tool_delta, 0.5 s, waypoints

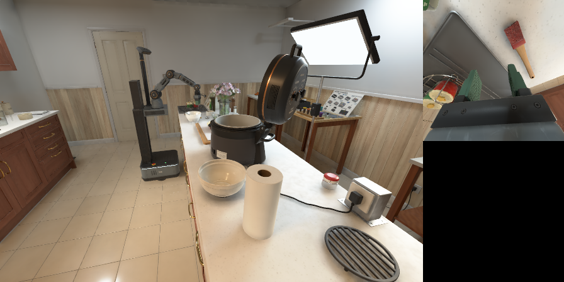R -170 427 2153, 0 100 1, -27 1 -96, 53. Base. Camera 545, 0 40 92, 100 1 0

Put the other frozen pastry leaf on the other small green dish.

R578653542500500435500 B500500500
